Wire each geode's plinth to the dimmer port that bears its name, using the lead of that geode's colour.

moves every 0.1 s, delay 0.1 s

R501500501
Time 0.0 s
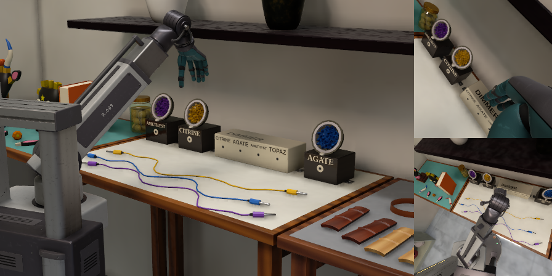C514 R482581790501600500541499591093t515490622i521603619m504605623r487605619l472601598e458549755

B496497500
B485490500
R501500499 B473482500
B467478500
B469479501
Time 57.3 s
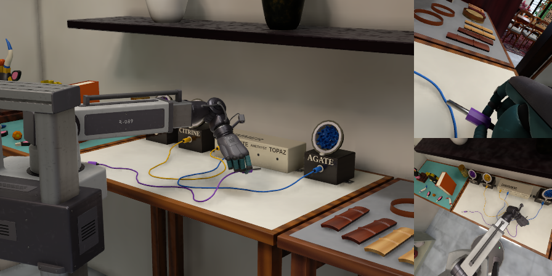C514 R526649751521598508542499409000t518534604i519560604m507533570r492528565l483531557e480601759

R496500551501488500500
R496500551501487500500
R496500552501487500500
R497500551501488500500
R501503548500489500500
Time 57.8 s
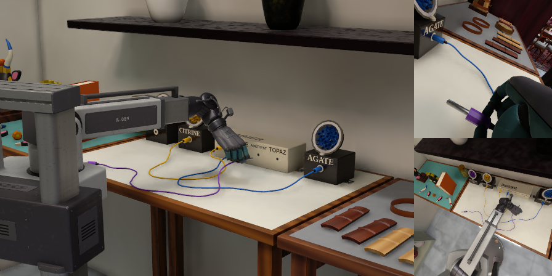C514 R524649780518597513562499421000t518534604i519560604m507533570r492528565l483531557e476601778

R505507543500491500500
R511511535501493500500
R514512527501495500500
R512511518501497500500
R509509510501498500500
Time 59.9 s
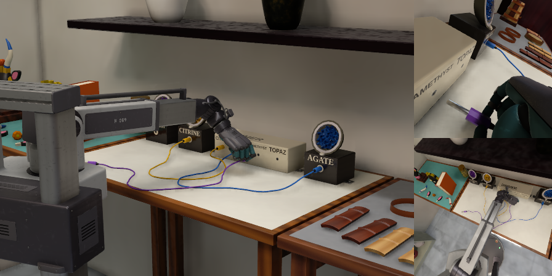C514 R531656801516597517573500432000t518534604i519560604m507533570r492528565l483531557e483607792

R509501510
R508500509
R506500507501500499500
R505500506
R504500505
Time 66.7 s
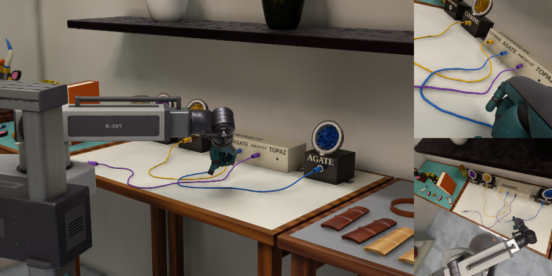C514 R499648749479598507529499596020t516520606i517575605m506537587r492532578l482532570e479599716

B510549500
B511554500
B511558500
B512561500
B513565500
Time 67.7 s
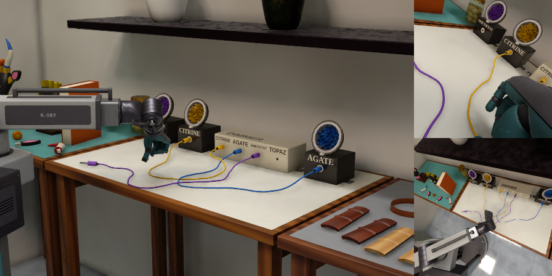C514 R441647789480598507529499596020t516520606i517575605m506537587r492532578l482532570e422599756

B513566500
B513564500
B513560500
B512557500
B510552500
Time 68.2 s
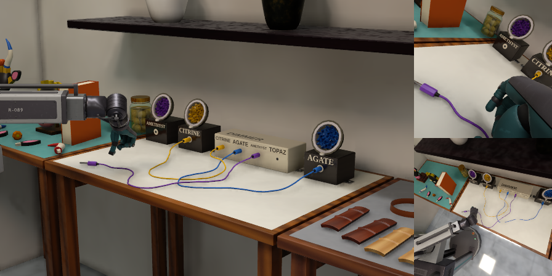C514 R413647810480598507529499596020t516520606i517575605m506537587r492532578l482532570e393599777

B509547500
B509542500
B507535500
B506529500
B505522500
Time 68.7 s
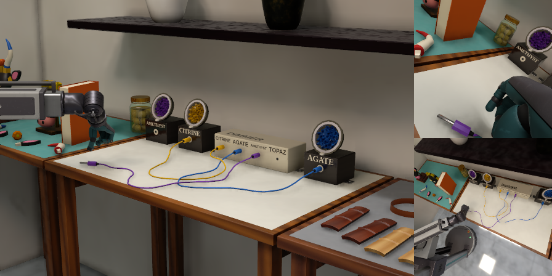C514 R394647823480598507529499596020t516520606i517575605m506537587r492532578l482532570e375599790

B503515500
B501508500
hold
hold
hold
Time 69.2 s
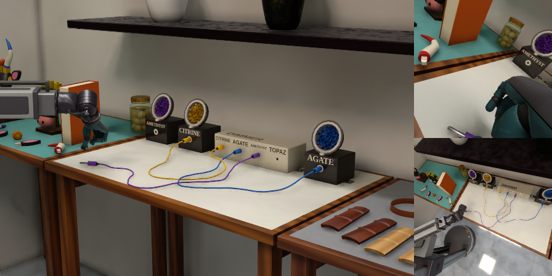C514 R391647825480598507529499596020t516520606i517575605m506537587r492532578l482532570e371599792

hold
hold
R502506501
R504512501500499500500
R506520501500498500500
R508525501500497500500
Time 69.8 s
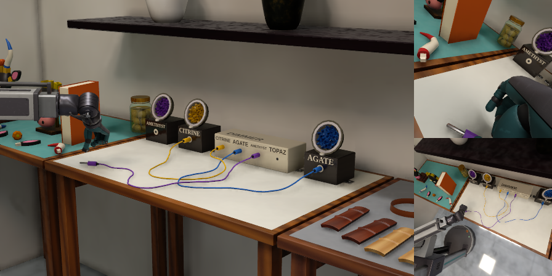C514 R392651825479598507528499596020t516520606i517575605m506537587r492532578l482532570e373604792

R507522501
R505515501499499500500
R502507500499499500500
hold
hold
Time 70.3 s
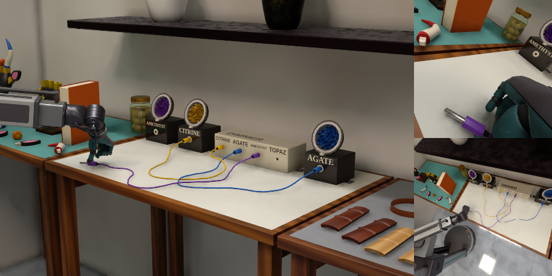C514 R395660825479598506525500597020t516520606i517575605m506537587r492532578l482532570e377610792

hold
R500500502
hold
R500500502
R500500502
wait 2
R500504501t500501499i500498500
R500508500t501504499i501495500
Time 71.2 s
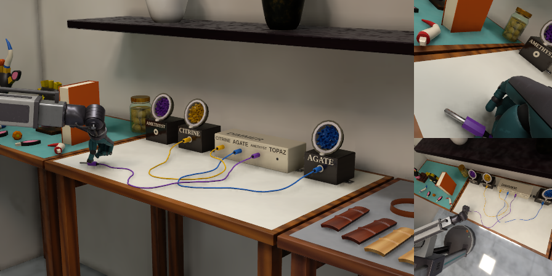C514 R395660825479598506525500597020t516520606i517575605m506537587r492532578l482532570e377610793

R500510500t501504499i501495500
R500510500t501504499i501495500
R500508500i500495499
R500505501t500502499i500495499
R500502501500499500500t500502500i500495500
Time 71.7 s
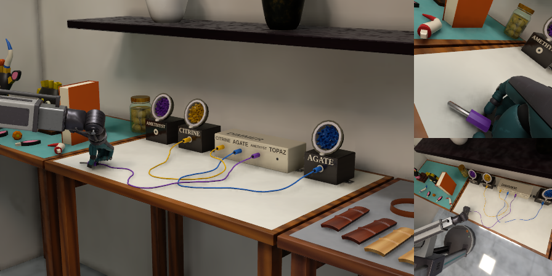C514 R394665825479598506525500597012t518526604i518568605m506536587r492532578l482532570e377614793

Rt500503500i501495500
R500500501t500504500i501495499
Rt500504500i501495499
Rt500504500i500495499
Rt500503500i500495499
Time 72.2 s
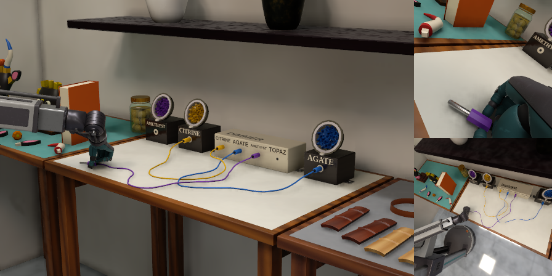C514 R394665825479598505524500597003t517530604i519561604m506537587r492532578l482532570e377614793

Rt500500499i500499499
R500499501500501500500t501503498i501496498m501499498r500499497l501499498
R501494503500502500500t501507496i501494496m501498496r500499496l501499496
R502486505500503500500i502493496m500498496r500499496l502499496
R504475509500507500500t500507497i502491495m500498496r500499496l502499496
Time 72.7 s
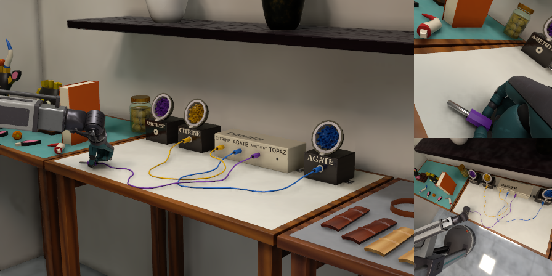C514 R395663826479598506526500596000t518533603i519560604m507535584r492531575l482531568e377612793

R506467513500512500500m500498496r500499496l502500496
R509472520500518500500m500499496r500499496l501499496
R512482526500523500500m500499496r500499496l501499496
R513491528500526500500m500499496r500499496l500499496
R513497529500527500500m500499496r500499496
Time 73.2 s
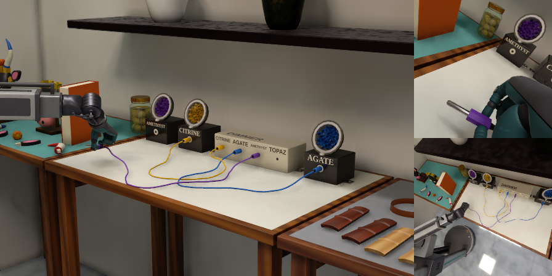C514 R400650836481597512556500583000t518534604i520560604m506533578r492529570l484530561e371601802

R513499530500527499500m500499496r500499496
R513500530500527499500m500499496r500499496l501501499
R513501530500527499500
R514501530500527499500m500500497r499500497l500501499
R514500530500527499500
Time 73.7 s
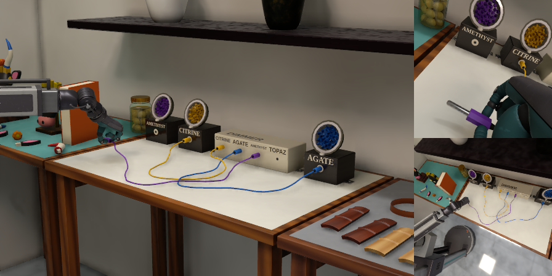C514 R407650852490597520589500545000t518534604i520560604m507532572r492528566l484530558e366601820

R513500530500527499500
R513500530500527500500
R513500530500527500500
R513500530499527499500
R513500531499527499500
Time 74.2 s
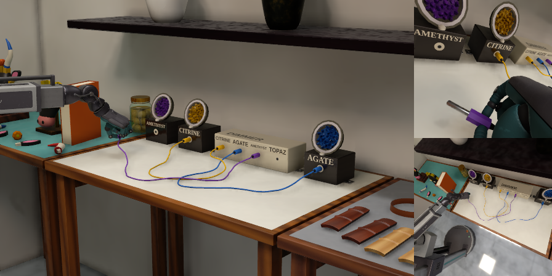C514 R415649868501597523600501495000t518534604i520560604m507532571r492528565l483531557e366601844

R514500531500527499500
R514500530500527499500
R515502531500526500500
R517506532500524500500
R518511530500519500500
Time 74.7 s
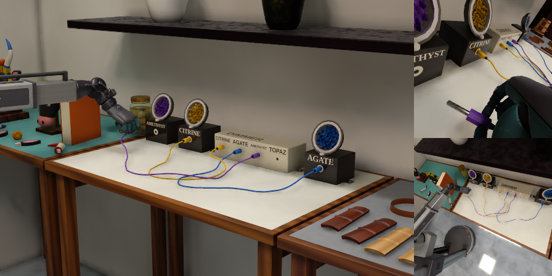C514 R424650884512597519585500447000t518534604i520560604m507532571r492528565l483531557e374602873

R518513526500513500500
R515511518500508500500
R511509511500504500500
R505505506500502500500
hold
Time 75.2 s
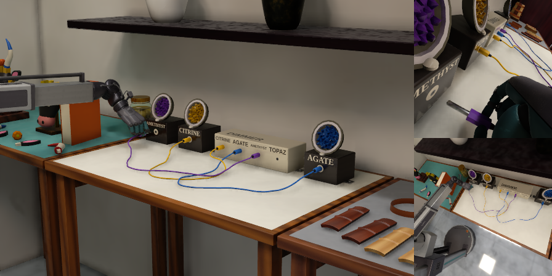C514 R432655895516597516573500432000t518534604i520560604m507532571r492528565l483531557e383607886

hold
hold
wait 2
R500500499
hold
hold
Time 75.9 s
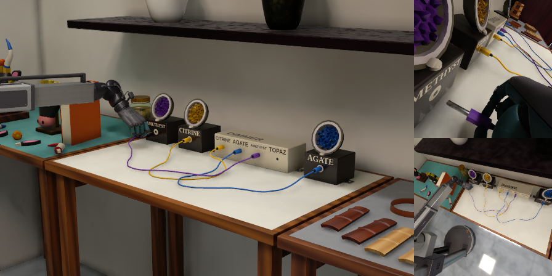C514 R432655894516597516573500431000t518534604i520560604m507532571r492528565l483531557e382607886

hold
R502500502
R504500504500501500500
R507501507500502500500
R509501509501503499500
R508501509
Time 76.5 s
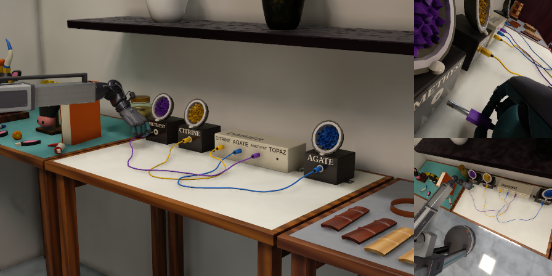C514 R434656897516597516571500430000t518534604i520560604m507532571r492528565l483531557e385607889

R506500507
R505500506
R504500504
R502500502
hold
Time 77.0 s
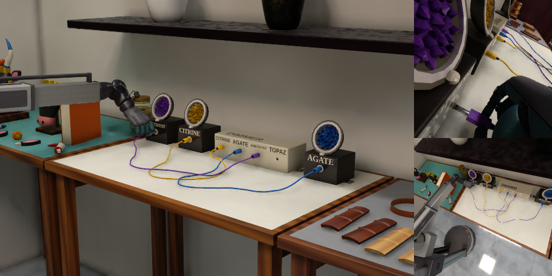C514 R437656900517597517571500429000t518534604i520560604m507532571r492528565l483531557e388607892

hold
R500500501t501512492i502485490m500501501r500501499l501500502
R501500501t503520486i505478483
R501500502t503523484i505476480l501500501
R501500502t503524484m500500499r500500498
R503500503i506476480l501500500
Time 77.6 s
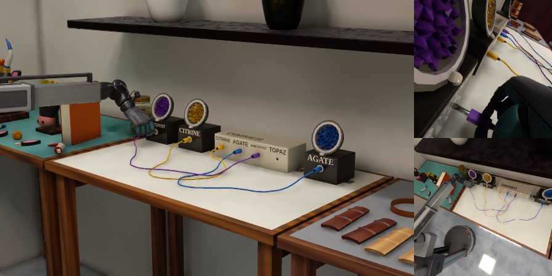C514 R438656900517597517571500429000t518534604i519559604m507533571r492529565l483531557e388607892

R504500504
R505500506
R506500507
R507500508
R507501509
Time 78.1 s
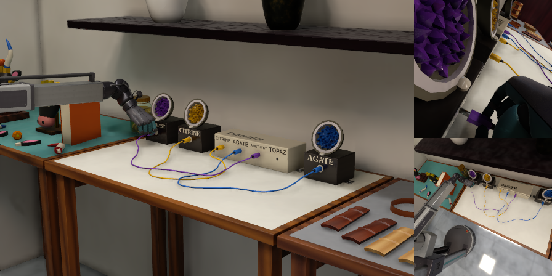C514 R440656902517597517570500429000t516535604i519559604m507533570r492529565l483531557e391607895

R508501510
R509501510
R509501510
R508501509
hold
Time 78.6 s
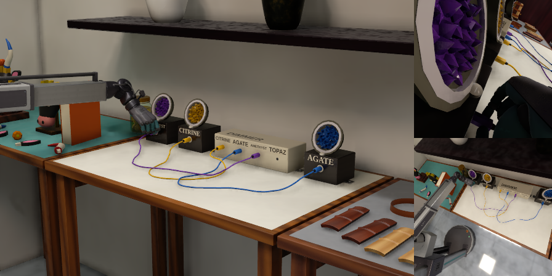C514 R442655905518597517570500429000t515535604i519559604m507533570r492529565l483531557e393608898

hold
R504501504t504519489i504481486
R502501503t501507496i501493496r500500499
R502501502t500499500i500501500r500500499l500500499
R501501501r499500500l499500500
Rt500499500r499500500l500500501
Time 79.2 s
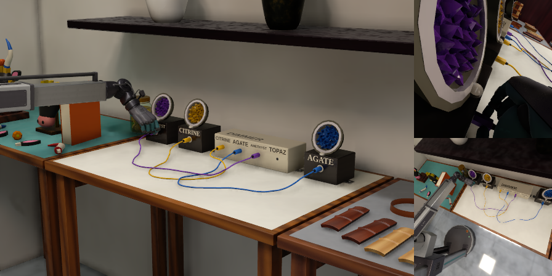C514 R442655905518597517570500429000t515534605i518562605m507533570r492529565l483531556e393607897

Rt500499500i500499500r500500501l501500501
R499496498t500497500i500502500r501500500l501500500
R495490495t501493500i499507500m500500504r500500503l500500502
R490480490t501489499i498511500m500500507l500501509
R485471485t501489502i498511500m500502511r499502509l500500506
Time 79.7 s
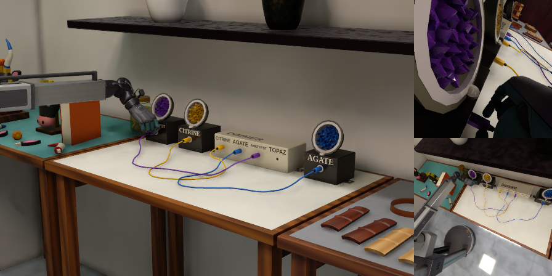C514 R441652903517597517571500429006t515528605i518566605m507532573r492529567l483531558e390603895

R481466480499499501500t501491502i499510500m500502510l500500506
R478464476t499490504i498509503m500503508r499502506l500501506
R477464474500499501500t499490507i498509508m500502505r500501504l500502507
R476465474500499500500t499489512i499510512
R477468476499499500500t500490513i500510513r500500501
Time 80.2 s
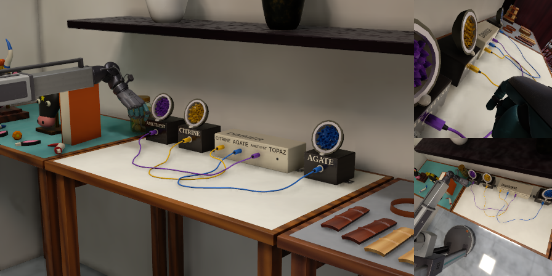C514 R429633891516597517572500430032t515512611i515583611m507536585r491531577l482532569e378586881

R480472479499499501500t501490508i501509508
R486480485t501490503i501508502m500501501
R492488491t500489501i500509498l500500501
R497495496t500489500i500510497
Rt500493500i500507498
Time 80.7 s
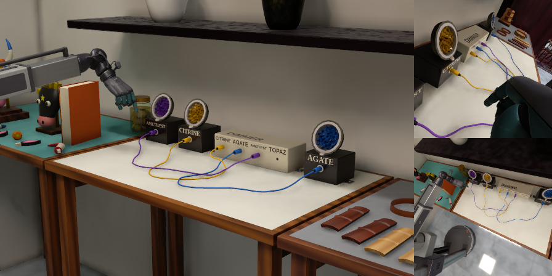C514 R420622882515597517573500431057t516495622i515598620m507537587r491531578l482532570e371578874

R501501501500499500500t499497500
hold
hold
hold
hold
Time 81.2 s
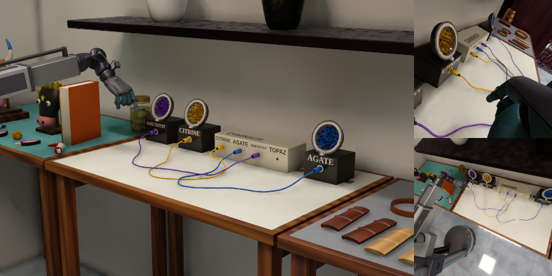C514 R420622882515597517573500432065t515490622i515604618m507537587r491531578l482532570e371578874

hold
hold
hold
hold
hold
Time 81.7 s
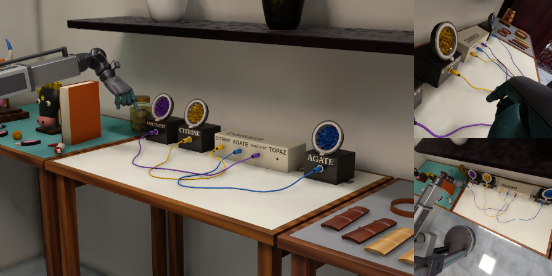C514 R420622882515597517573500432065t515490622i515603618m507537587r491531578l482532570e371578874

done
